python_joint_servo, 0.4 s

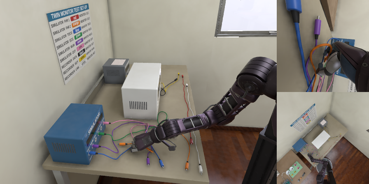R joints -26 21 28 113 -6 -52 -15, 303 -498 9, -7 -70 -71, 99 -10 0, 17, tips 14 19 90, 14 60 91, 6 36 63, -9 34 55, -18 33 49. Torso joints 714. Base. Camera 691 15 666, -54 -68 -49, -77 64 -4
arm.servo_j([-0.447, 0.374, 0.493, 1.965, -0.100, -0.905, -0.255])
arm.gripper.move(0.017)
arm.move_thumb(0.014, 0.019, 0.090)
arm.move_index(0.014, 0.060, 0.091)
arm.move_middle(0.006, 0.036, 0.063)
arm.move_ring(-0.009, 0.034, 0.055)
arm.move_little(-0.018, 0.033, 0.049)
torso.move(0.714)
base.move(0.000, 0.000, 0.000)

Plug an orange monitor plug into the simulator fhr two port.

arm.servo_j([-0.496, 0.476, 0.541, 2.044, 0.026, -0.955, -0.294])
arm.move_index(0.014, 0.061, 0.092)
arm.move_ring(-0.009, 0.034, 0.056)
arm.move_little(-0.017, 0.033, 0.050)
